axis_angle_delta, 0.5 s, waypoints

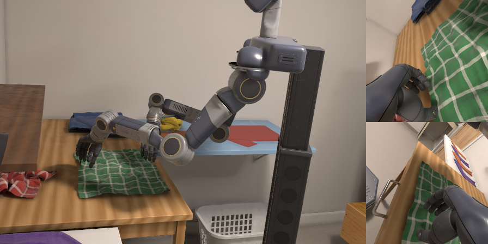R 436 -77 879, 6 4 -100, -24 97 2, 40, tips 15 19 124, 21 74 125, 4 74 125, -12 75 122, -28 77 109. L 650 85 880, 20 9 -98, -60 80 -5, 40, tips 15 -20 124, 21 -75 125, 4 -75 125, -12 -75 122, -27 -77 109. Base. Camera 66 1504 1493, 15 -95 -27, -98 -18 9

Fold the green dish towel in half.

right position: 0.2 1.4 -0.1; rotation: -0.01 -0.04 1.00 13.5; gripper: 4.0; thumb: 0.0 0.0 0.0; index: 0.0 0.0 0.0; middle: 0.0 -0.1 0.0; ring: 0.0 0.0 0.0; little: 0.0 0.0 0.0
left position: 3.2 -2.0 -0.1; rotation: 0.21 -0.11 -0.97 7.8; gripper: 4.0; thumb: 0.0 0.0 0.0; index: 0.0 0.0 0.0; middle: 0.0 0.0 0.0; ring: 0.0 0.0 0.0; little: 0.0 0.0 0.0
base: 0.0 0.0 0.0
